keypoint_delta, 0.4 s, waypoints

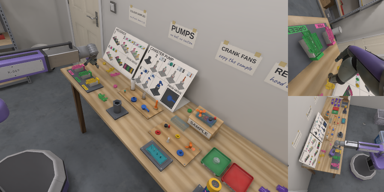R -310 659 1138, 32 88 36, -75 1 66, 24, tips 15 17 122, 15 77 123, 6 36 86, -9 32 78, -18 32 70. Base. Camera 745, 6 63 78, 100 -10 0

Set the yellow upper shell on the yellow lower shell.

R575521538491489539501488518t500508500i500494500m500500500r500500500l500500500 B500500500
